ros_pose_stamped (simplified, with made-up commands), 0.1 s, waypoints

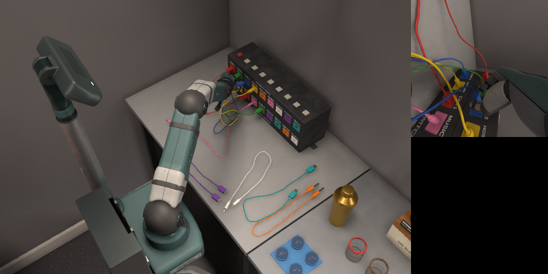R 665 473 134, 75 -5 -66, 12 99 5, 6, tips 15 32 124, 16 61 125, 7 45 63. Base. Camera -115 -640 1497, 29 55 -78, 84 -54 -6
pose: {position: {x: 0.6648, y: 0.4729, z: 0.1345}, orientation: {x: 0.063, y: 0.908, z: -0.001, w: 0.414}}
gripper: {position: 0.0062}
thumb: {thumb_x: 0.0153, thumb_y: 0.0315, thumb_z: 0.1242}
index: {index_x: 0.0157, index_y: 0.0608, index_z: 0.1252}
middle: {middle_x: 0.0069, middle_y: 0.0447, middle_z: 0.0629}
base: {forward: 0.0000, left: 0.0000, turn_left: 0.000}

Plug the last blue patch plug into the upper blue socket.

pose: {position: {x: 0.6687, y: 0.4736, z: 0.1342}, orientation: {x: 0.076, y: 0.925, z: -0.017, w: 0.372}}
gripper: {position: 0.0000}
thumb: {thumb_x: 0.0169, thumb_y: 0.0479, thumb_z: 0.1190}
index: {index_x: 0.0185, index_y: 0.0451, index_z: 0.1194}
middle: {middle_x: 0.0068, middle_y: 0.0448, middle_z: 0.0645}
base: {forward: -0.0001, left: 0.0000, turn_left: 0.001}
